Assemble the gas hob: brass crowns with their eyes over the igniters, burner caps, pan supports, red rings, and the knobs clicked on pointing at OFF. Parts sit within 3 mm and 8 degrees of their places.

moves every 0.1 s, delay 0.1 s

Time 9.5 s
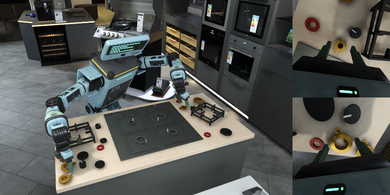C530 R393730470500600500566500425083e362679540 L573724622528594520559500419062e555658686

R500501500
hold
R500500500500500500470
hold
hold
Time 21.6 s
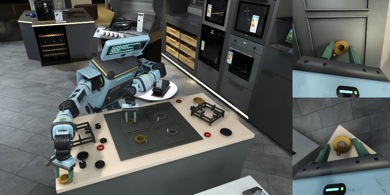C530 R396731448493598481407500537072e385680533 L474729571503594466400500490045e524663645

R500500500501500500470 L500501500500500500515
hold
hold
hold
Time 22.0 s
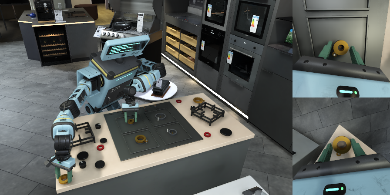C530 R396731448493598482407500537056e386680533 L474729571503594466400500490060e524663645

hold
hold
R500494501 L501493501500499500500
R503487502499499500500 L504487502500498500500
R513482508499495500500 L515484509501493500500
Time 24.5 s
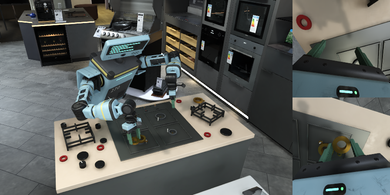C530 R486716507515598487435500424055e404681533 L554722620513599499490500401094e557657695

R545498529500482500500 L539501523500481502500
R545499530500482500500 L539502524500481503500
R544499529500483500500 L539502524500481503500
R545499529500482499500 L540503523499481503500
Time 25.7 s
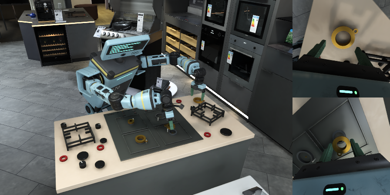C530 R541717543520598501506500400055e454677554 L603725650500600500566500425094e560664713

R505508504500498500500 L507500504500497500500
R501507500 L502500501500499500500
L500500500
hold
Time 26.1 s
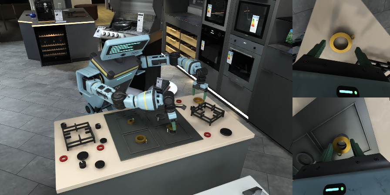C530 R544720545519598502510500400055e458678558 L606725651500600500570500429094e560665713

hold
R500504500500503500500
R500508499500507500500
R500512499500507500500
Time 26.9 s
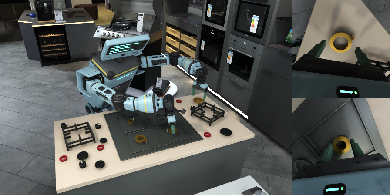C530 R544727544519598500500500400055e458681558 L606725651500600500570500428094e560665713

R500504500
hold
hold
L499507500
L499513500
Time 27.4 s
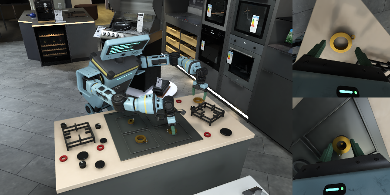C530 R544728545520598500500500400055e458682558 L606725651500600500570500428094e560665713

L499516500
L500514500
L500510500
hold
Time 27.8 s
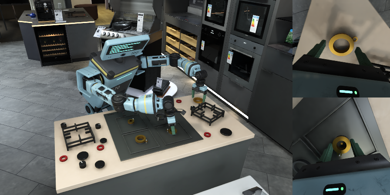C530 R544728545520598500500500400055e458682558 L605731651500600500570500428094e561667713

hold
L500500500
R500502500500500500515 L500500500500501500470
hold
hold
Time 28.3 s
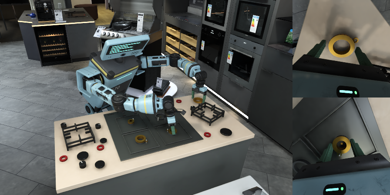C530 R544728545520598500500500400055e458682558 L605732651500600500569500428090e561668713

hold
hold
hold
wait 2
R499494500500501500513 L499493499
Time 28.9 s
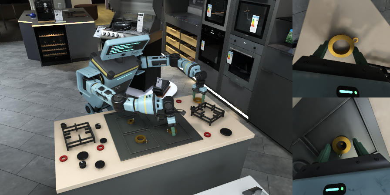C530 R544729545520598500500500400070e458682558 L605732651500600500569500428076e561668713

R495488498 L497486498500502500500
R483484494500502500500 L489480492500507500500
R469486488500504501500 L480480486500513500500e499487499
R458491483500506502500 L474484480500517499500e499489496
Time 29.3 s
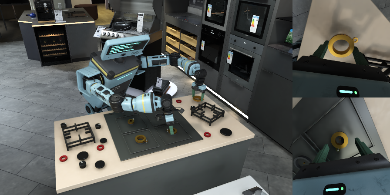C530 R539723543519598499498500400083e455681555 L602726649500600500564500423076e561666713

R451496481501506503500 L472491479500519500500
R450499481501506503500 L471495479500519501500
R449499481500507502500 L472495479500519500500
R449498481501507502500 L471494478500520500500
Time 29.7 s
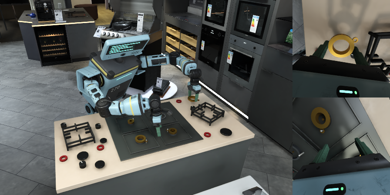C530 R518721534516599498488499401083e437682542 L590723640500600500540500408076e560663711

R448499480501507503500 L470494479500520500500e498494487
R449499480501507503500 L471496479500519500500e498495487
R449500480501506502500 L471496479500519500500e498496485
R449501480501506502500 L471496479500519501500e497496486
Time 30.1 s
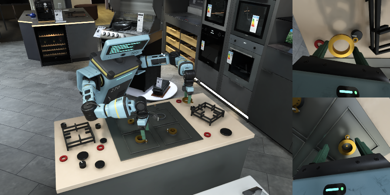C530 R496721526513599497478500402083e417683535 L578721631500600500511500401076e560661706

R449499480501507502500 L471495478499520500500
R450501481501507503500 L471497480500520500500
R449500480501507503500 L471496479500519500500
R449502481501506503500 L471497479500519500500
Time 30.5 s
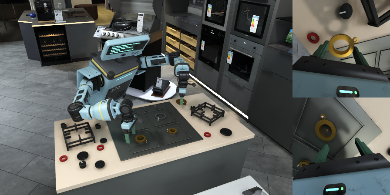C530 R474721517509600497468500405083e397683533 L565719622500600500481500402076e558660699

R450501480501506502500e459493505 L471497479500519500500
R450502480501507502500 L471497479500519500500
R449502480501507502500 L471497479500520500500
R449503481501506502500 L472498480500519500500
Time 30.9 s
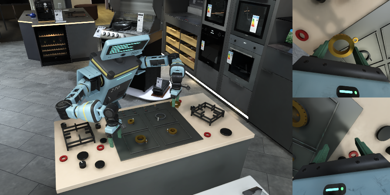C530 R455721510506600497460500408083e379681535 L554718613500600500457500410076e556659690

R450503480501507502500 L472498479500519500500
R449504480501507503500 L471498479500519500500e490498478
R450504480501506502500 L471498479500519500500e489497478
R450504481501506502500 L471498479500520500500e488499477
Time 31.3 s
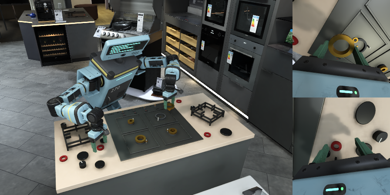C530 R430723500502600498450500413083e365679539 L540718603500600500430500429076e552659680

R453503482501506502500 L472499480500519500500e488501478
R462504486501505502500 L474502481500517500500e488503479
R473502489500504501500 L477502483499515500500e489501482
R484502494 L485507489500510500500
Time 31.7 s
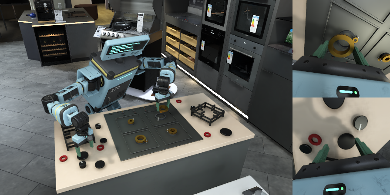C530 R411725493500600500443500418083e355676544 L528718594500600500413500451076e547659670

R492500497500501501500 L494509495500504500500
L499508499
R500500500
L500500501
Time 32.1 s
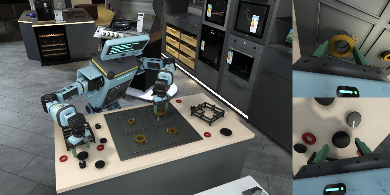C530 R408725492499600500442500419083e354676545 L526721592500600500410500456076e545661666

L499499501500501500500
hold
L500499500
L500500500
L500504500
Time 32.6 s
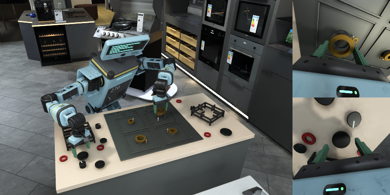C530 R408725492499600500442500419083e354676545 L526721592500600500410500457076e545661666

L500509499
L500513499
L500513500
L500512500
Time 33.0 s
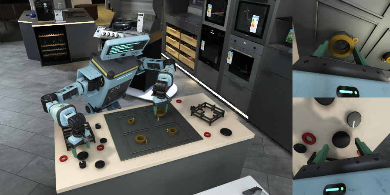C530 R408725492499600500442500419083e354676545 L526725592500600500410500457076e545663666

L500511500
L500507500
L500503500
hold
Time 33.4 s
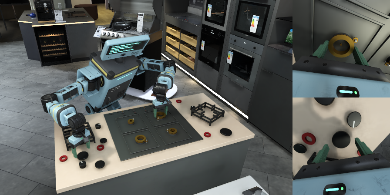C530 R408725492499600500442500419083e354676545 L526730592500600500410500457076e545666666

hold
R500506500
R500513500
R499516500
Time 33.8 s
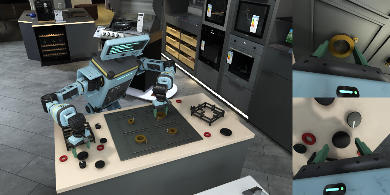C530 R408726492500600500442500419083e354676545 L526730592500600500410500457076e545666666

R499514500500499499500
R500509500
R500504500500500500500
hold
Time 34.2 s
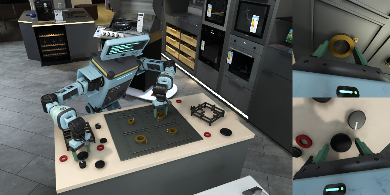C530 R408732492500600500443500418083e353676545 L526730592500600500410500457076e545666666

hold
R500500500500500500470 L500501500500501500516
hold
hold
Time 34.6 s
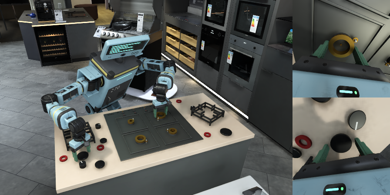C530 R408732492500600500442500418076e353676545 L526730592500600500409500457080e545666666

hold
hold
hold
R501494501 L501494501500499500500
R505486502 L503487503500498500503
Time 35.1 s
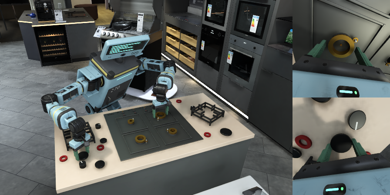C530 R408732492500600500442500418064e353676545 L526730592500600500409500458092e545666666

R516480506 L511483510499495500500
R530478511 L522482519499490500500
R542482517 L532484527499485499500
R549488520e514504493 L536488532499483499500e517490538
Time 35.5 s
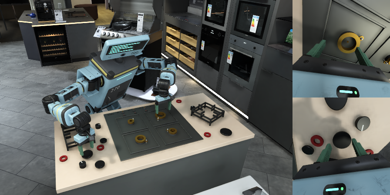C530 R417724495500600500442500418065e356677543 L532723598501600499415500448095e549663671

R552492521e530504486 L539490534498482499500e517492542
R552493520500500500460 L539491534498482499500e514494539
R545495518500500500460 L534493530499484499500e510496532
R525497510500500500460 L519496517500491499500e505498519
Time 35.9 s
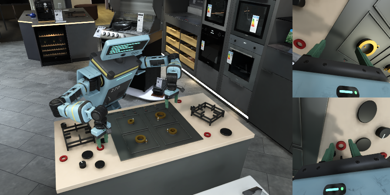C530 R439720504500600500442500418037e369679537 L549718613503600497432500427095e556659688

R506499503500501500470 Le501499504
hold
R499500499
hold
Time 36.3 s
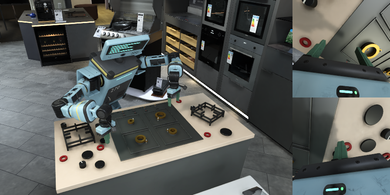C530 R442720506500600500442499419000e374679536 L551718615504600497435500424095e557658693

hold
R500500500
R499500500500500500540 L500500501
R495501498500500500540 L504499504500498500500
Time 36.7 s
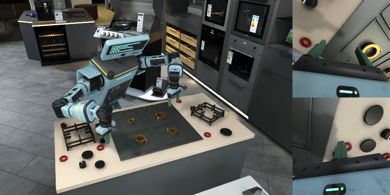C530 R443720506500600500442500419000e374679536 L551718615504600497435500424095e557659693

R488502495500500500540 L511498509500495500500
R476503490500500500540 L520495517499491499500
R466504486500500500540 L528493525499487499500
R460506483500500500540 L534492531499483498500
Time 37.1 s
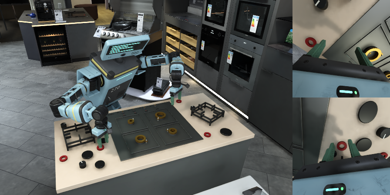C530 R435721502500600500442499419049e370679537 L558716621505600496443500418095e558658698

R458508482500500500526 L538492533499482498500
R464508485 L539492534499482498500e501496532
R472506488 L540493535500481498500
R482504492 L540493535500481498500
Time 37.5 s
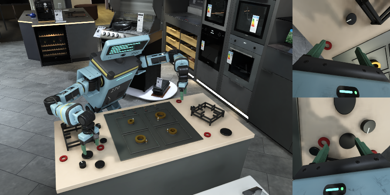C530 R419724496500600500442500419083e359677542 L574713635509600497467500406095e559658711

R489502495 L540493535500481498500
R494502498 L540494535500481498500
R497501499 L540494535500481498500e498499519
L539494535500482498500e498497515
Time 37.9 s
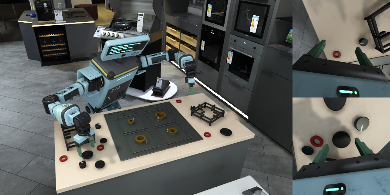C530 R414725494500600500442500419083e356677543 L591710651512599500496500400095e559658722

L540494535500482498500
L540497535501481498500
L539496534501481497500
L539497535501481497500
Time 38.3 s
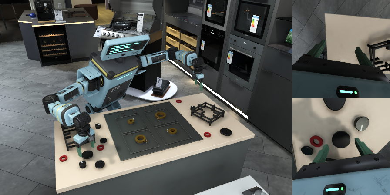C530 R414725494500600500442499419083e356676543 L608708666514599504524500403095e558658727

L540496535501481498500
L538497534501482498500
L537497533501483498500
L531498528501486498500
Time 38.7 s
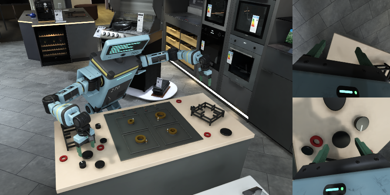C530 R414725494500600500442499419083e356676543 L625706681515598509550500413095e559659727

L524499520501489498500
L516499513501492499500
L510499508500495499500
L505500504500498499500
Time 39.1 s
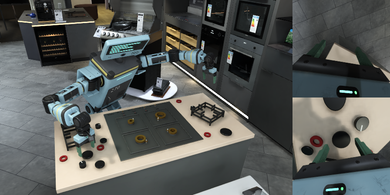C530 R414725494500600500442499419083e356676543 L634706689515598512563500422095e559660721

L503500503
L501500501501499500500
hold
L500500500500500500500
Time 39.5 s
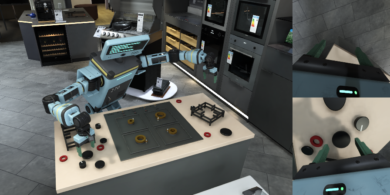C530 R414725494500600500442499419083e356676543 L635706690515598513564500423095e560660719

hold
R500501500 L500500500
R500507500501499499500
R499513500
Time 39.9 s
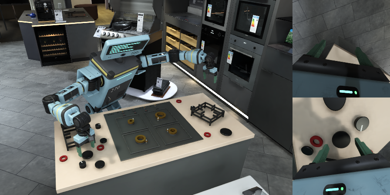C530 R414725494500600500442500419083e356676543 L635706690515598513564500423095e560660719

R499515500
R500515500
R500510500
R500505500
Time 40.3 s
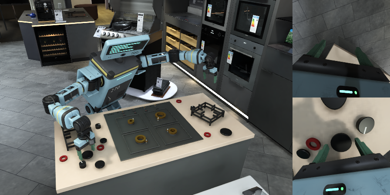C530 R414732494500600501442501418083e356677544 L635706690515598513564500423095e560660719

hold
hold
R500500500500500500470
hold
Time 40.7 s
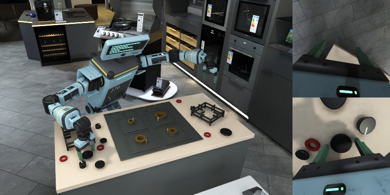C530 R414732494501600500442501418083e356677544 L635706690515598513564500423095e560660719

hold
hold
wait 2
R501494500
R504487501
